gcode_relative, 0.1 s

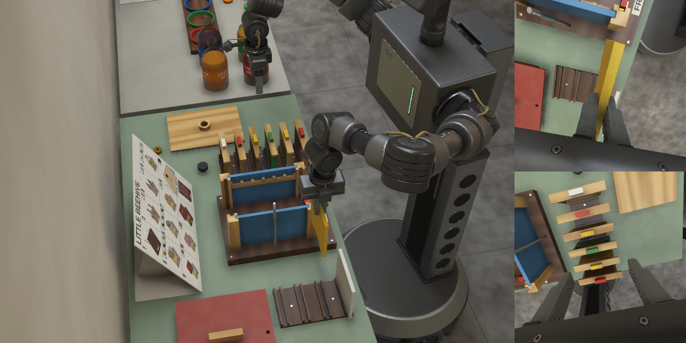R 449 -282 1089, 0 0 -100, -18 -98 0, 70. L 459 219 1044, 0 0 -100, -99 17 0, 9. Base. Camera 958 1213 2382, -21 -65 -73, -94 35 -3

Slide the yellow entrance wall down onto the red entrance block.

T2 G91 G1 X-4.9 Y-20.5 Z8.4 A0.0 B0.0 C0.0 S0.2
